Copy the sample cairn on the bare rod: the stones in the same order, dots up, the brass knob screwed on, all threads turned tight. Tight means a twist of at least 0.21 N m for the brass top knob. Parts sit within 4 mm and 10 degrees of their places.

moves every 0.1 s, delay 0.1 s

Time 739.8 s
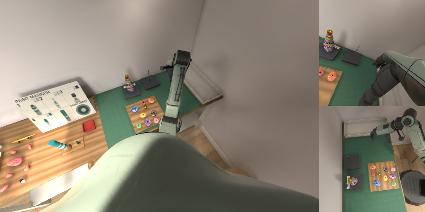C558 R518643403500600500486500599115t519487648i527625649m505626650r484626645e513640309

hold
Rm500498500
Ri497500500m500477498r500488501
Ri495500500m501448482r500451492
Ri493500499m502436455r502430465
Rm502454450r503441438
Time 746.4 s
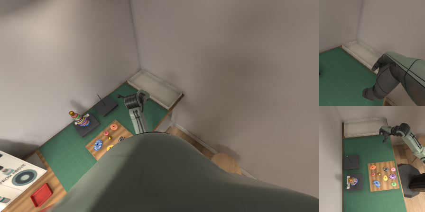C558 R459671362477596513547499588045t519512649i519599650m508552590r487548580e492663259

R461519470503511506500
R462520470502511505500
R462520470502511505500
R462520469503511505500
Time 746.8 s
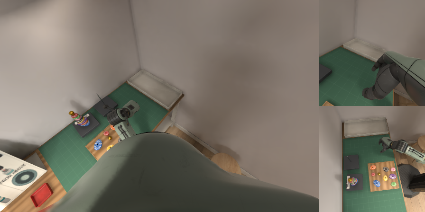C558 R442680349473594522562499579044t520512649i519599650m508552590r487548580e493664251

R462519469503510505500
R462519468503510505500
R462520468503511505500
R463520468503510505500
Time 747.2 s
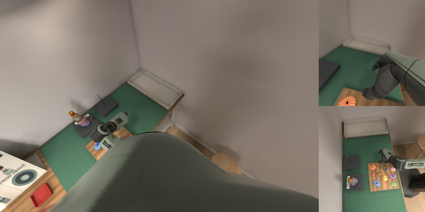C558 R425688335471590533574499567044t520512649i519599650m508552590r487548580e491664249

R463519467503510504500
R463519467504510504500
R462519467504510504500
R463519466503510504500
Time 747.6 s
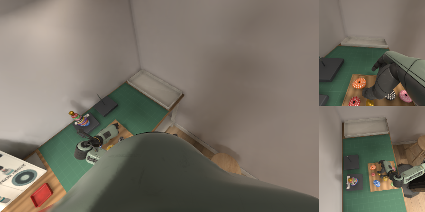C558 R409696320472585545584499554044t520512649i519599650m508552590r487548580e482662250

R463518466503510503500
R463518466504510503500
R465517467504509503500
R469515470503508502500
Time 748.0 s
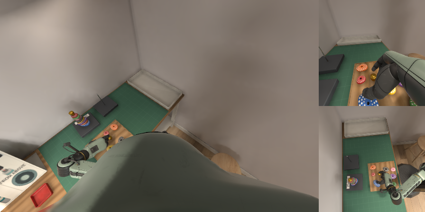C558 R393704305476579556591499540044t520512649i519599650m508552590r487548580e465658248

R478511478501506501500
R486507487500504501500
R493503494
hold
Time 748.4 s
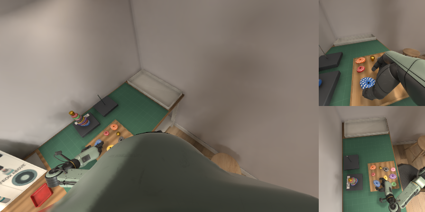C558 R386707298479577560594499534044t520512649i519599650m508552590r487548580e455654246

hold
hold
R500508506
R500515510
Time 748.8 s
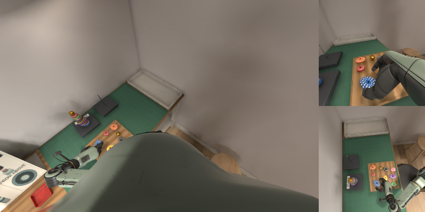C558 R386709299479578559594500534044t520512649i519599650m508552590r487548580e455654247

R501519508
R500519503
R500511500
hold
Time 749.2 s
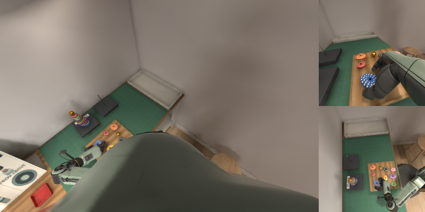C558 R386716301479578559594499534044t520512649i519599650m508552590r487548580e453653248

hold
hold
hold
R500502501
R500504500
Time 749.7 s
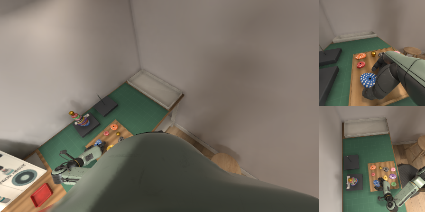C558 R386716301479578559594500534044t520512649i519599650m508552590r487548580e453653248

R500504500
R500504500
R500504500
R500500500
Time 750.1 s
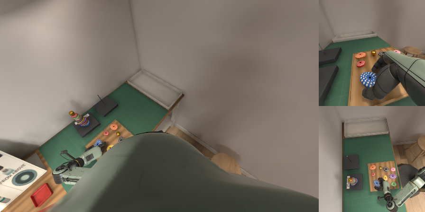C558 R386718301479578559594500534044t520513649i519600650m508552590r487548580e453653248

hold
hold
hold
Rt499499499
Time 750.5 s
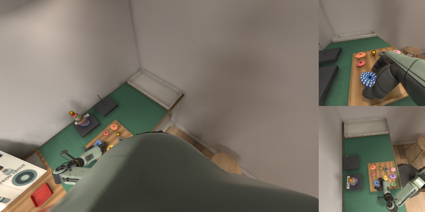C558 R386717301479578559594500534044t520513649i519600650m508552590r487548580e453653248

hold
Rt499501500i500499500
R500500501t499505500i500496500
R501500502
Rt500505500i501495500
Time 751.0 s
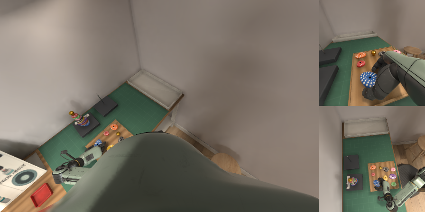C558 R386717302479578559594500534041t520514649i519597650m508552590r487548580e453653248

Rt500500501i500495500
Rt500499500i500495500
Rt500499500i500495500
Ri500495500
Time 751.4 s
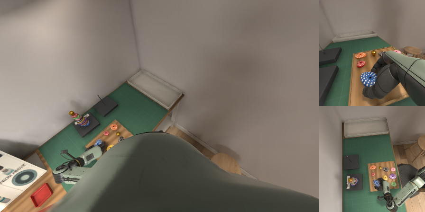C558 R386717302479578559594500534038t520515649i520590650m508552590r487548580e453653248

Ri500494500
Rt499502500i500498500
Rt500509499i501492498m500500498r500500498
Rt500517498i502485497m500499496r500500496
Rt501522497i503480495
Rm500500496r500500496
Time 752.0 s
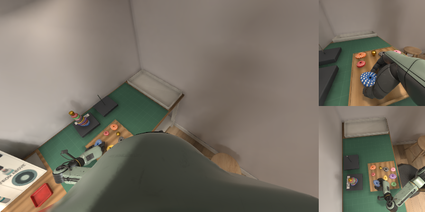C558 R386718302479578559594500534034t520517649i520587650m508552587r487549577e453653248

R500500500t501522497i503479496m500500496r500500497
Ri502479496m500500496r500500497
Rm500500496r500501497
R500499500
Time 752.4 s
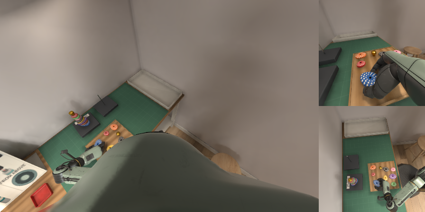C558 R386717302479578559594500534033t520517649i520587650m508552582r487549573e453653248

Ri503479495m500500496r500501497
R500498500
R500496501m500501497r500501497
R500491503
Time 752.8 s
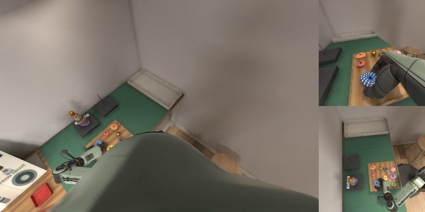C558 R386717302479578559594500534033t519517649i520587650m508552578r487550570e453653248

R499485507500498501500
R498478516500496501500m500501499r500501499
R498473525501494500500
R497470533501491500500
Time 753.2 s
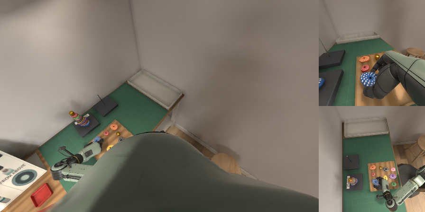C558 R385708309475578558592500540034t519517649i520587650m508554576r486551568e457655250

R496469539500489500500
R497470542500489500500
R497471542501489500500
R497471543502489500500
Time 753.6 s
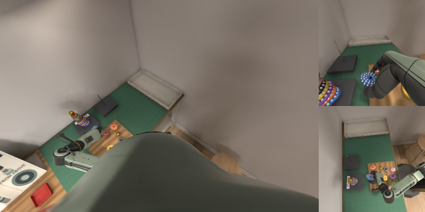C558 R383695327466578552584500555034t519517649i520587650m508554576r486551568e462656255

R497472544502489501500
R497473544501489501500
R497474545501489500500
R497475546501488500500
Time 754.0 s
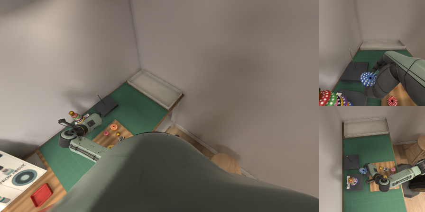C558 R381683346457578546573500568034t519517649i520587650m508554576r486551568e462656261

R497476546501488501500t503522497
R498477546501488501500
R498477547500489501500
R498478548500489501500
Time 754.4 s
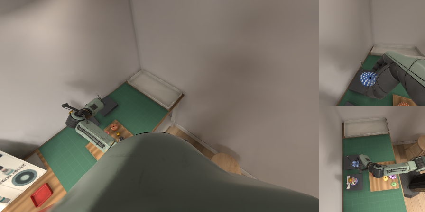C558 R380673367450578537560500580034t520517649i520587650m508554576r486551568e461653271

R498480547501488501500
R499485543501489500500
R499489537500491500500
R499496526500494501500
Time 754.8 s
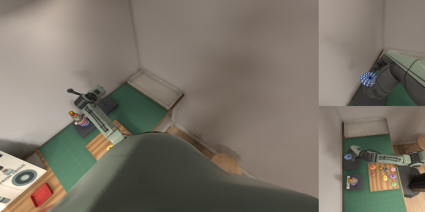C558 R379666386445578528545500589034t520517649i520587650m508554576r486551568e459648283

R500501516501497501500
R500502507
hold
hold
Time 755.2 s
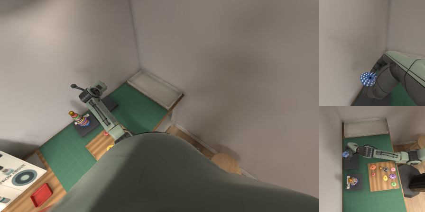C558 R379666390443578527543500590034t520517649i520587650m508554576r486551568e459646286

hold
hold
R498503500
R497506500500499500500
R498508500t504522496
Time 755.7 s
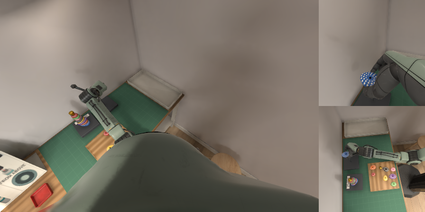C558 R378668390443578527543500590034t520517649i520587650m508554576r486551568e459646285

R500509500
R500510499
R500511499
R500517500
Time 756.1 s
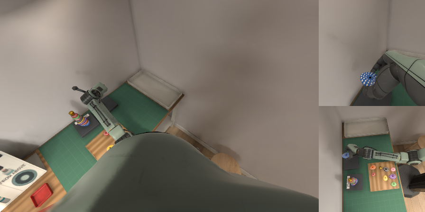C558 R378672390443578527542500591034t522517649i520587650m508554576r486551568e459647285

R500525500
R501536500
R501544500t501521497
R501547500
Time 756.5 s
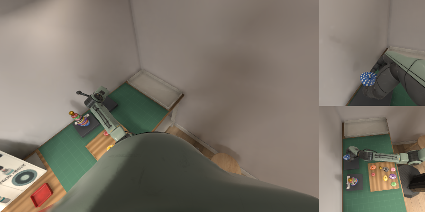C558 R378686390443578527542500591034t522517649i520587650m508554576r486551568e460648284

R501547499
R501543499
R500537500t501516498i502485497
R500525500t500505499i500495499
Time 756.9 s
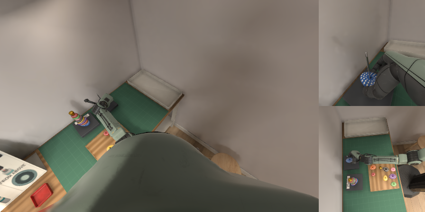C558 R378706390443578527542500591034t521517649i520587650m508554576r486551568e459646286

R501515499t500499500i500501500
R501506499
Rt500499500
R500501500t499499500i500501500
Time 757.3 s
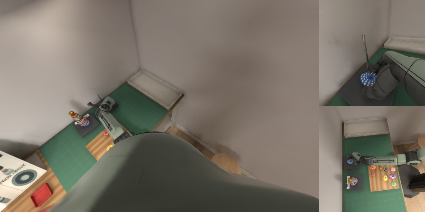C558 R378712390443577527542500591036t521516649i520589650m508554576r486551568e458646286

Rt500497500i500503500
Rt499493500i500509500m500499504r500499503
Rt499495500m500499508r500498507
Rt499499500i500506500m500498509r500497508
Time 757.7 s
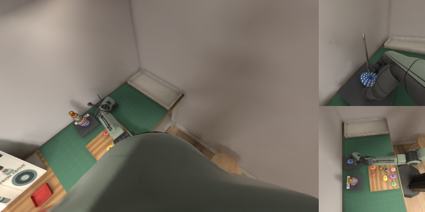C558 R378712390443578527542500591043t521511649i520595650m508553578r487551570e458645287

R504498498t499503500i500501500m500500507r500498507
R510496494t499504500m500500505r500499505
R518495487500501500500t500505500i500497500m500501504r500500504
R523495478t500503500i500498500r500500502
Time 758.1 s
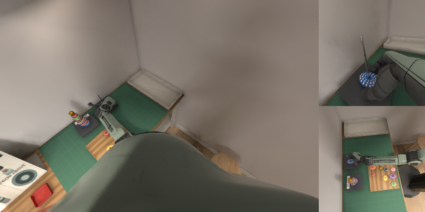C558 R381711388443578527543500591042t520514649i520598650m508552588r487548578e463650282

R526496470500501500500t500509499i500492499m500500499r500501499
R527498462500502500500t500502500i500498500m500500501r500501500
R527499455t500506500i500494500m500500499r500500499
R525500452t500498500i500502500m500500501r500500501
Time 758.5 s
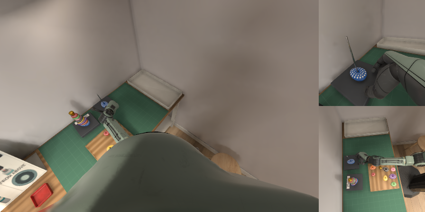C558 R393709374444578528545500589034t520519648i520592650m508553589r487549579e477659266

R524499451t500499500
R524498451r500500501
R524498452
R523498455499498500500
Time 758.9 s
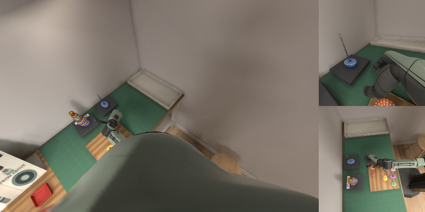C558 R404708352444578529545499589035t520519648i520594650m508553589r487549580e493664249

R521498460
R516498470500498501500
R509499481
R504500492
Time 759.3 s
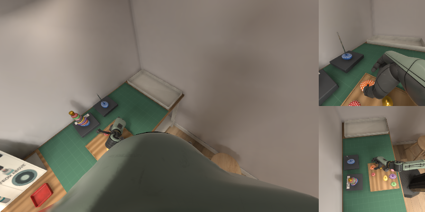C558 R412707337443577527543500590035t520519648i520594650m508553589r487549580e504664241

hold
hold
hold
R496503503
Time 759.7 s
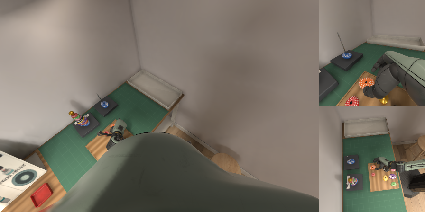C558 R413707335443577527543500590035t520519648i520594650m508553589r487549580e505664240

R492508507
R491517507
R493523505t500502500i500499500
R497520503t500505500i500495500
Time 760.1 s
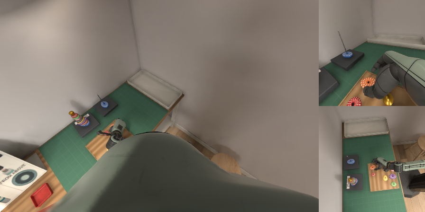C558 R410713338443577527543500591035t520519648i520594650m508553589r487549580e501664243

R500513500
R501506500t500499500i500496500
Ri500496500
R500501500i500496500
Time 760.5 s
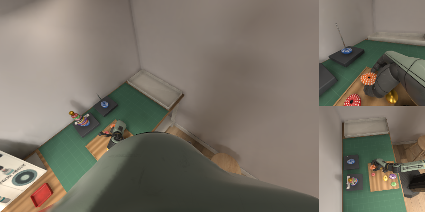C558 R409717338443577527543500591031t520521648i520589650m508553589r487549580e500664243

Rt499500500i499500500
Rt500508499i501494499m500500499r500500498
Rt501516498i502486497m500500496r500500496
R500500500t501521497i503481496
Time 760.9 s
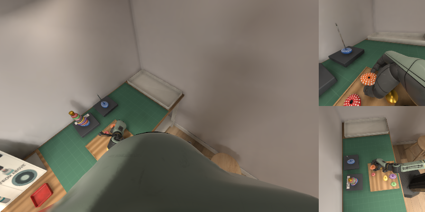C558 R409718338443577527543500590029t520522648i520587650m508553588r487549578e500664243

R500499500i502481496m500500496r500500496
R500498500t501520497i502480496m500500496r500500497
R500498500t501520496m500500496r500500497
R500496501m500500496r500501497
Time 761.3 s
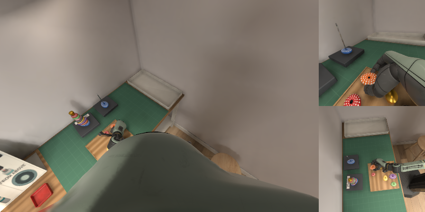C558 R409717338443577527543500590027t520523649i519587650m508553582r487549573e501664243

R499490502m500500496r500501497
R497483504
R494474509m500500497r500501497
R490467516500499500500
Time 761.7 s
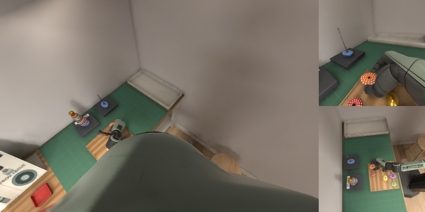C558 R408710340443577527543500590027t520523649i519587650m508553578r487550570e499664244

R485463523500498500500m500501498r500501498
R482461527
R481461530500499499500
R480463531500498499500
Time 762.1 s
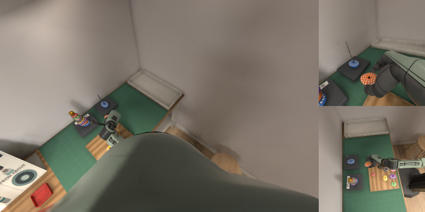C558 R400693352442578525540500591028t520523649i519587650m508554576r487551568e489663253

R480465533500498500500
R480466534500498500500
R480467535500498500500
R479468536501498501500
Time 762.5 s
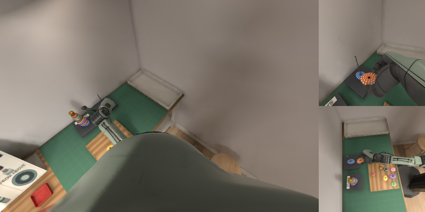C558 R391678367442578523537500593028t520523649i519587650m508554576r487551568e476659267

R480471538501498500500
R480474538500498500500
R482480536500498500500
R485488531
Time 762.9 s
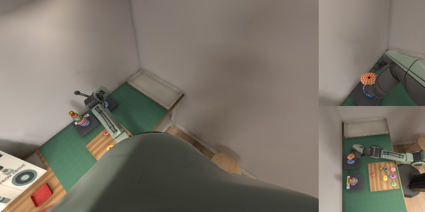C558 R382667384441578521534500594028t520523649i519587650m508554576r487551568e464651281

R490497521500499500500
R495503511
R499504504501500501500
hold
